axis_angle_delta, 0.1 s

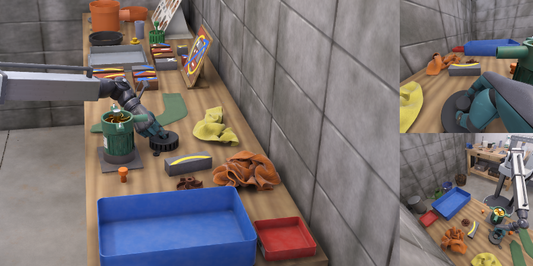R 800 415 49, 66 13 -74, 20 -98 0, 13, tips 15 22 121, 15 67 123, 7 32 76, -8 29 69, -16 30 59. Base. Camera 982 -1387 990, -2 89 -46, 100 3 1

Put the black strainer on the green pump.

position: 0.1 0.0 0.0; gripper: 0.0; thumb: 0.2 1.6 -0.4; index: 0.2 -1.3 -0.3; middle: 0.0 -0.1 -0.4; ring: 0.0 0.0 -0.4; little: 0.0 0.0 -0.1
base: 0.0 0.0 0.0
